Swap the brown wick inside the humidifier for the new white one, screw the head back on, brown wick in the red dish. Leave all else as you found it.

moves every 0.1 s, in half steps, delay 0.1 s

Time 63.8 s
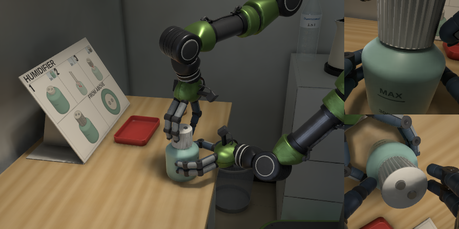C526 R502619455480596479435471430065t500459645i512540647m488540647e570542504 L501637455401511509509500600082t500551645i512452646m488451646e601558425

R504498498499642497500
R502498497500642500500
R504498498500642500500
R502498497500642500500
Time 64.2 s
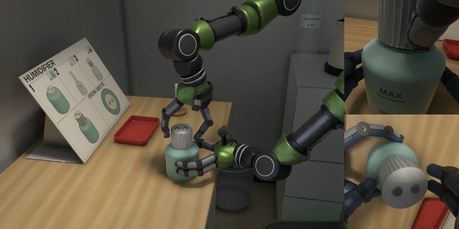C526 R501619455471596500404471501065t500459645i512540647m488540647e570542504 L501637455401511509509500600082t500551645i512452646m488451646e601558425

R501498498498642499500
R499498497498642499500
R498498499497642501500
R498500499499642502500
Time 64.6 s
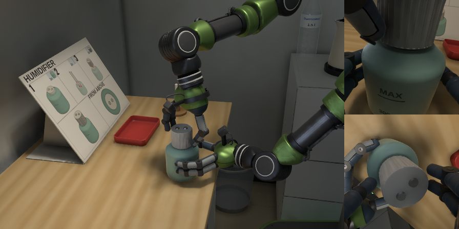C526 R501619455481596522437471572065t500459645i512540647m488540647e570542504 L501637455401511509509500600082t500551645i512452646m488451646e601558425

R497500501499638502500
R497498501499618502500
R498498499497592501500t500504501i500496500m500496500
R500498500499556502500t500505501i500495500m500495500
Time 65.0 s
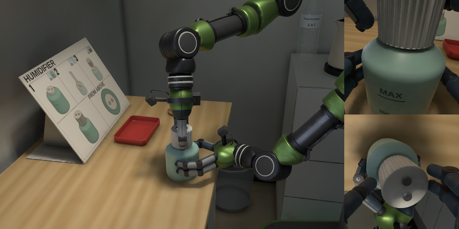C526 R501619454504596528514471595064t500459645i512540647m488540647e570542504 L501637455401511509509500600082t500551645i512452646m488451646e601558425

Rm500495500
R502498501t500505500i500495500m500495500
R502498501500502500500t500505500i500494500m500495500
Rt500505500m500499500
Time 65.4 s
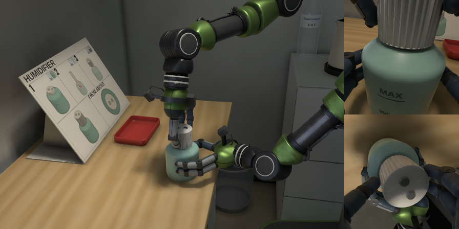C526 R501619454509596527531472591055t500464646i512536647m488535647e571543504 L501637455401511509509500600082t500551645i512452646m488451646e601558425

Rt500503499i500498499m500498499
Rt500508498i500493498m500493498
Rt500514496i500489497m500488497
Rt500516496i500487497m500487497
R503498502500496500500m500487498
R503496502500476500500
R506496502500450500500
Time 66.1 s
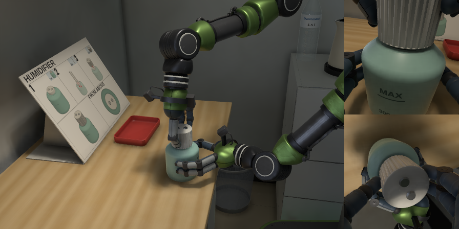C526 R501619454509596527531472591049t500467645i512533646m488533646e570543504 L501637455401511509509500600082t500551645i512452646m488451646e601558425

R506496502500414500500
R508498503500386500500
R508498503500366500500
R508496503500360500500
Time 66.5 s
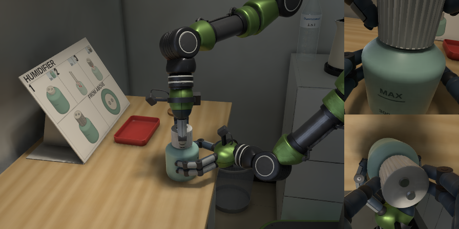C526 R501619454497596528491472596049t500467645i512533646m488533646e571543504 L501637455401511509509500600082t500551645i512452646m488452646e601558425

R507496505500358500500
R507496505500358500500
R505498506500358500500
R503498507500358500500
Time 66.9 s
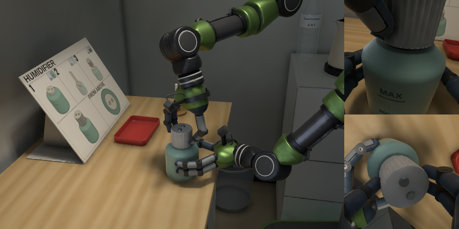C526 R502619455475596514418471550049t500467645i512533646m488533646e571543504 L501637455401511509509500600082t500551645i512452646m488451646e601558425

R503496507500358500500
R501496506502358501500
R501496506502358501500
R499496504502358501500
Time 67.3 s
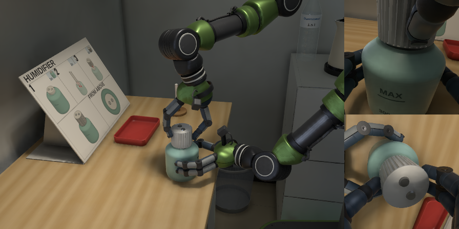C526 R502619455472596491408471473049t500467645i512533646m488533646e570542504 L501637455401511509509500600082t500551645i512452646m488451646e601558425

R499496504502358501500
R498498503502358501500
R496498502502356501500
R496498502500356500500
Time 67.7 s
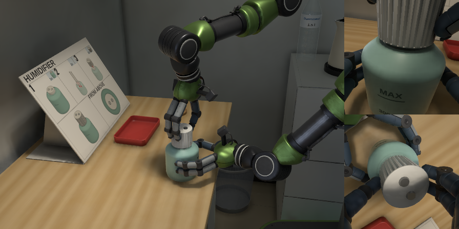C526 R501619456488596474458471414049t500467645i512533646m488533646e570542504 L501637455401510509509500600082t500551645i512451646m488451646e601558425

R496498499499356502500
R496498499499358502500
R497498498499358502500
R498496496499356502500
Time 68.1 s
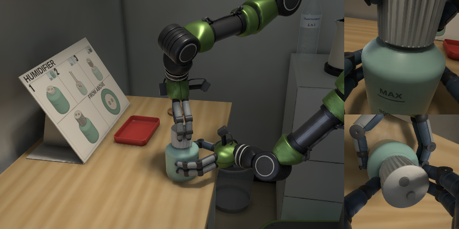C526 R501619456509596473527471408049t500467645i512533646m488533646e570542504 L501637455401511509509500600082t500551645i512452646m488451646e601558425

R499496494499356502500 Lt500473498m500522498
R499498494496360502500
R499498494496380502500
R501498496496408502500
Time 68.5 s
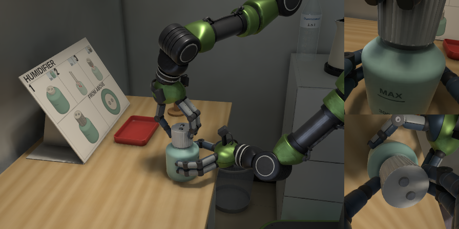C526 R501618455528596491590471467049t500467645i512533646m488533646e570542504 L502637455401511509509500600082t500551645i512452646m488451646e601558425

R502492497499444502500
R503488499
hold
R502494501497498501500
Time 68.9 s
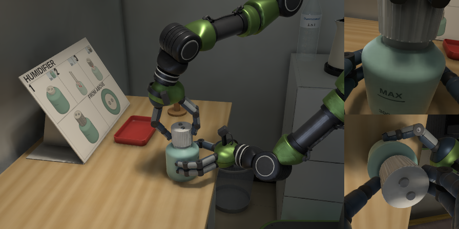C526 R500617455528596500596472497049t500467645i512533646m488533646e571543504 L502637455401511509510500600082t500551645i512452646m488451646e601558425

hold
hold
hold
R503492499
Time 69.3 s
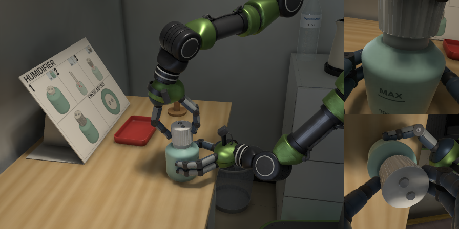C526 R500617455528596499596472499049t500467645i512532646m488533646e571543505 L501637455401511509509500600082t500551645i512452646m488451646e601558425

R503484499
R503470499
R503458502
R504450505
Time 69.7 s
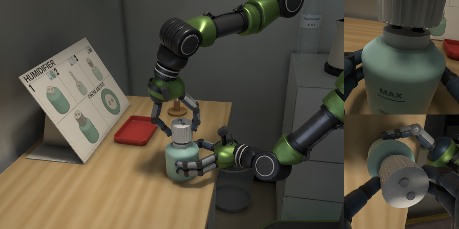C526 R500614455528596499596472499049t500467645i512532646m488533646e571543505 L501637455401511509509500600082t500551645i512452646m488451646e601558425

R509448511
R524462529500502500500
R540482547501504498500
R560514575501506498500
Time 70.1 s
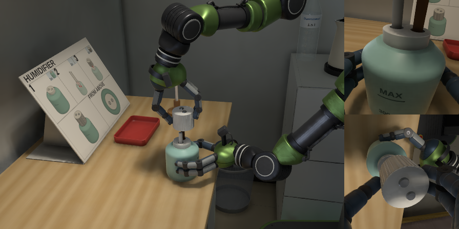C526 R504606459528596499596472498049t500467645i512532646m488533646e576547508 L501637455401511509510500600082t500551645i512452646m488451646e601558425

R569538594500508500500
R567562607500510500500
R554574609500512500500
R519586600501512498500
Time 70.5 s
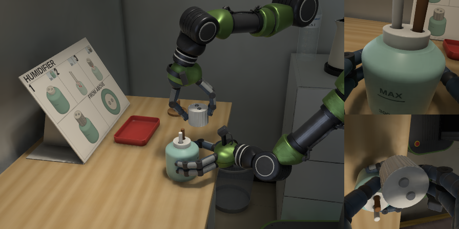C526 R513613473528596498596472493049t500467645i512532646m488533646e586553517 L501637455401511509509500600082t500551645i512451646m488451646e601558425

R483592585500514500500
R442592560500514500500
R418588538500512500500
R415574517502510501500
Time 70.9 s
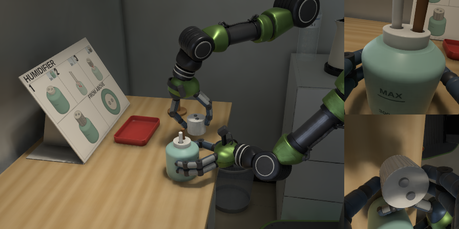C526 R510629486529596495595471486049t500467645i512532646m488533646e589555523 L501637455401511509509500600082t500551645i512452646m488451646e601558425

R429564507
R456548501501504503500
R476536500
R493522500
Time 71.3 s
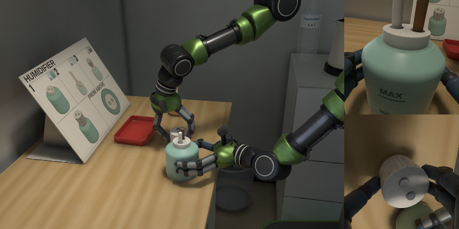C526 R498641488529596494594471482049t500467645i512532646m488533646e572548518 L501637455401511509509500600082t500551645i512452646m488451646e601558425

R499514502t500512498i500491499m500490499
Rt500504500i500497500m500497500
Rt500499500i500501500m500501500
Rt500498500i500502500m500502500
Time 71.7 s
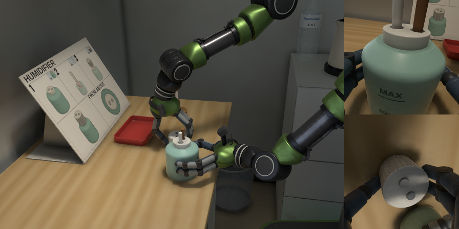C526 R498643488528596494594471482051t500466645i512533647m488534647e571547517 L501637455401511509509500600082t500551645i512452646m488451646e601558425

R503500499t500497500i500503500m500503500
Rt500496500i500504500m500504500
Rt500494500i500507500m500506500
hold
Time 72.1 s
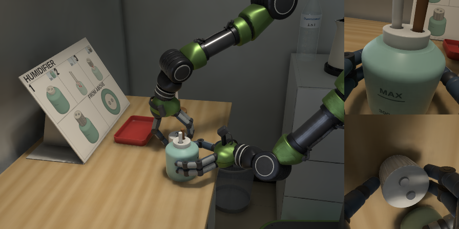C526 R498643488528596494594472482058t500462645i512537647m488537647e571547517 L501637455401511509509500600082t500551645i512452646m488451646e601558425

R502498501
Rt500498500
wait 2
R502494501
R502490501
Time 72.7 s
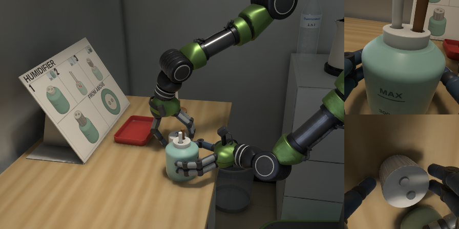C526 R498643488528596494594472482067t500457645i512542647m488541647e571547517 L501637455401511509509500600082t500551645i512452646m488451646e601558425

R502482501
R502474501
R502466501
R502460501
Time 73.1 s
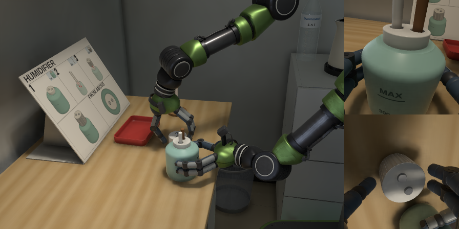C526 R498639488528596494594472482067t500457645i512542647m488541647e573548518 L501637455401511509509500600082t500551645i512452646m488451646e601558425

R503458499
R503456499
R503456499
R504458498t500504500i500496500m500496500
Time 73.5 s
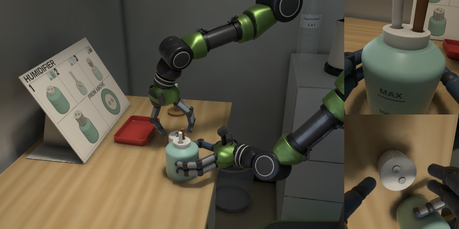C526 R498632488528596494594472482067t500457645i512542647m488541647e576550519 L501637455401511509510500600082t500551645i512452646m488451646e601558425

R504458491503498499500t500512500i500488500m500488500
R505458479504496501500t500512500i500488500m500488500
R506458463506494502500t500512500i500488500m500488500
R508460452508492503500t500512500i500488500m500488500
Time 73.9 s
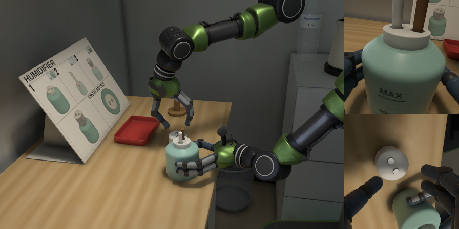C526 R498625485527596497595473483043t500469645i512530647m488530647e577550518 L501637455401511509509500600082t500551645i512451646m488451646e601558425

R510460444511490502500t500512500i500488500m500488500
R510462439511488502500t500502500i500498500m500498500
R511462435512488503500t500507498i500494498m500494498
R512462436512490503500t500501500i500499500m500498500
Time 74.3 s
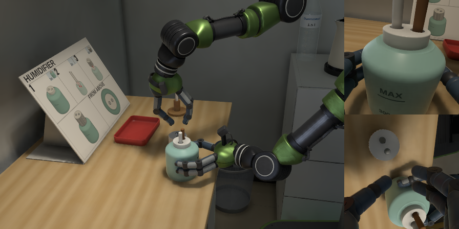C526 R499619476526596503596475487027t500478645i512522647m488521647e577549515 L501637455401511509509500600082t500551645i512452646m488451646e601558425

R511460435512490503500t500507498i500494499m500494499
R511462437511490502500t500510497i500492498m500492498
R511464442509490504500t500500501i500499500m500499500
R509470451508490503500t500503500i500497500m500497500
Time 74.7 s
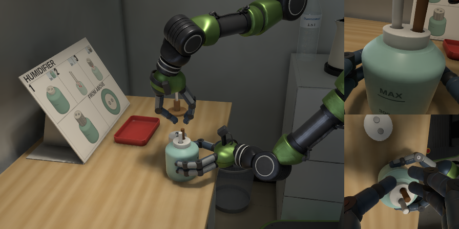C526 R501613465524596512597477491011t500487643i512515645m488514645e575546508 L501637455401511509509500600082t500551645i512452646m488451646e601558425

R509476462506492502500t500495502i500502501m500503501
R505482475504496501500i500501501m500502501
Ri500502501
hold
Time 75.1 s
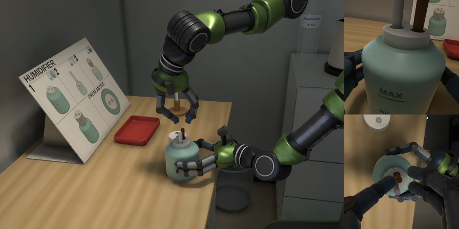C526 R501609459522596516598479494017t500482645i512516646m488516646e573543503 L501637455401511509509500600082t500551645i512452646m488451646e601558425

hold
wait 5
R502508501
R501518503
R501530503
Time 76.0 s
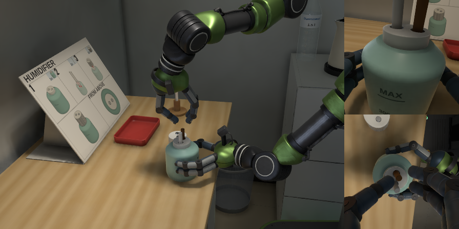C526 R501609459522596516597479494018t500482645i512517647m488517647e573543502 L501637455401511509509500600082t500551645i512452646m488451646e601558425

R501536503
R502536501
R502530501
hold
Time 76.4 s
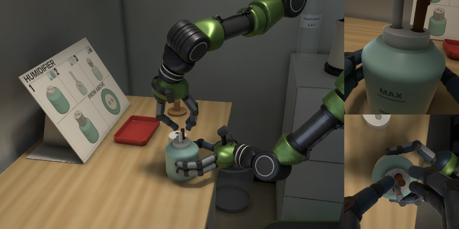C526 R501616459522596517597478494018t500482645i512517647m488517647e572542502 L501637455401511509509500600082t500551645i512452646m488451646e601558425

hold
hold
Rt500503500i500496500m500496500
Rt500504500i500495500m500495500
Rt500504500i500495500m500495500
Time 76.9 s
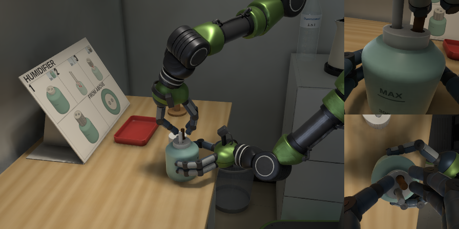C526 R501617459522596516597479494017t500482645i512516647m488516647e572542502 L501637455401511509509500600082t500551645i512452646m488451646e601558425

Rt500504500i500495500m500495500
Rt500504500i500495500m500495500
Rt500504500i500495500m500495500
Rt500504501i500495500m500500499
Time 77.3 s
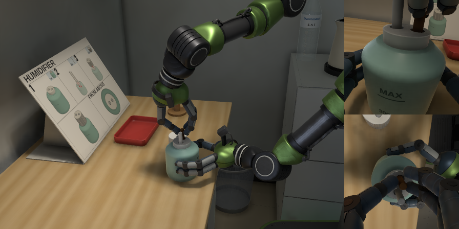C526 R501617459522596516597479494005t500488645i512509647m488510647e572542502 L501637455401511509509500600082t500551645i512452646m488451646e601558425

Rt500501500i500499500m500498499
Rt500503498i500498499m500495498
Rt500504497i500498498m500492497
Rt500502498i500499499m500495498
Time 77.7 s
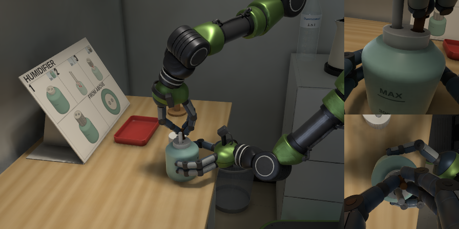C526 R501617459522596516597479494002t500489646i512507647m488510647e572542502 L501637455401511509509500600082t500551645i512452646m488451646e601558425

Rm500495499
hold
Rt500503500
hold
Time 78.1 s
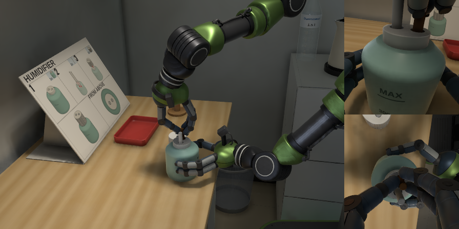C526 R501617459522596516597479494001t500489645i512505645m488509647e572542502 L501637455401511509509500600082t500551645i512452646m488451646e601558425

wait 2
R503492502
R503480502
R503462502
R502444501
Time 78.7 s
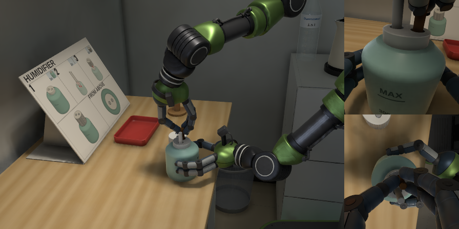C526 R501616459522596516598479494001t500489646i512505645m488510647e573543502 L501637455401511509509500600082t500551645i512452646m488451646e601558425

R502426501
R502414501
R499412504502498501500
R497418512501498503500t500504498i500499500m500495498
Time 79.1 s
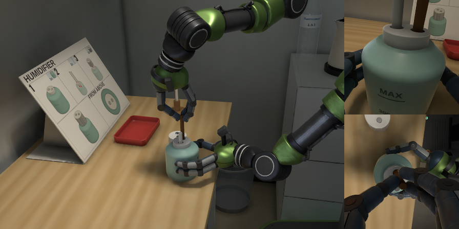C526 R501605459522596516598479494001t500489646i512505645m488510647e574544503 L501637455401511509509500600082t500551645i512452646m488451646e601558425

R484442530499498509500t500505498m500494498
R471470553495500514500i500498500
R452504581493498522500t500505498i500498499m500493497
R440532602491498528500t500503499i500499500m500494498
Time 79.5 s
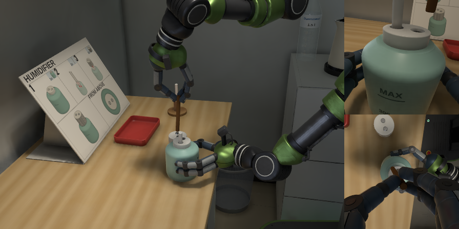C526 R499595463517597516598483495000t500490645i512504645m488510647e575545505 L501637455401511510510500600082t500551645i512452646m488451646e601558425

R429552618490496532500t500502499i500501500
R427562624489496534500m500495498
R423564627490496536500t500503499m500494498
R424564625490496536500
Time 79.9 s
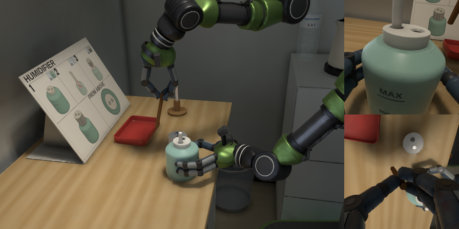C526 R487602481501599510600499497000t500489645i512504645m488510647e580551516 L501637455401511509509500600082t500551645i512451646m488451646e601558425

R430560617491498535500t500505498i500499499
R439554604491498530500m500493497
R453542579493498524500
R468528553495498518500i500499500
